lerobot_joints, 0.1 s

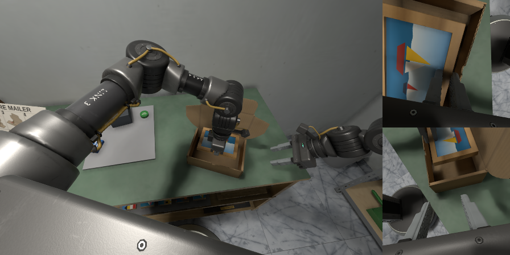R joints 75 55 -91 109 -48 11 55, 480 -210 980, 3 63 -77, 100 -5 0, 50. L joints 88 -1 -109 89 -70 -1 88, 475 2 930, 0 -1 -100, -100 3 0, 14. Torso joints 828. Base. Head 15 52. Camera 123 20 1517, 59 16 -79, 26 -97 0
{"right_j1.pos": 75.1, "right_j2.pos": 55.1, "right_j3.pos": -91.1, "right_j4.pos": 108.9, "right_j5.pos": -47.7, "right_j6.pos": 10.7, "right_j7.pos": 55.3, "right_grip.pos": 46, "left_j1.pos": 88.4, "left_j2.pos": -1.1, "left_j3.pos": -109.2, "left_j4.pos": 88.9, "left_j5.pos": -70.2, "left_j6.pos": -1.3, "left_j7.pos": 88.1, "left_grip.pos": 13, "t1.pos": 828.4, "forward.pos": 0.0, "left.pos": 0.0, "turn_left.pos": 0.0, "pan.pos": 15.0, "tilt.pos": 52.0}

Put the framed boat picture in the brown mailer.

{"right_j1.pos": 75.1, "right_j2.pos": 55.1, "right_j3.pos": -91.1, "right_j4.pos": 108.9, "right_j5.pos": -47.7, "right_j6.pos": 10.7, "right_j7.pos": 55.4, "right_grip.pos": 46, "left_j1.pos": 86.7, "left_j2.pos": -1.4, "left_j3.pos": -110.3, "left_j4.pos": 87.5, "left_j5.pos": -69.0, "left_j6.pos": -2.7, "left_j7.pos": 87.0, "left_grip.pos": 0, "t1.pos": 828.1, "forward.pos": -0.2, "left.pos": 0.0, "turn_left.pos": 0.0, "pan.pos": 15.0, "tilt.pos": 52.0}
